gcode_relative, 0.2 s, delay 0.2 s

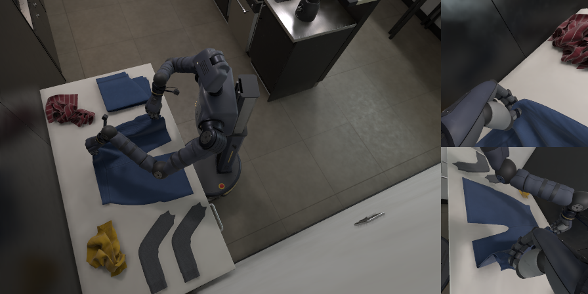R 346 -55 939, 0 0 -100, 45 89 0, 0, tips 16 44 122, 20 58 126, 5 56 125, -13 51 122, -27 53 109. L 674 102 884, 4 -7 -100, -99 -12 -3, 0, tips 19 -45 122, 21 -60 126, 4 -56 125, -13 -50 122, -28 -52 109. Base. Camera 206 744 2252, -14 -40 -90, -99 9 11

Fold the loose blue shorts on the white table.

T1 G91 G1 X-3.8 Y17.7 Z14.6
T2 G91 G1 X-3.5 Y13.2 Z9.9 A-2.3 B-0.6 C-0.5 S0.0
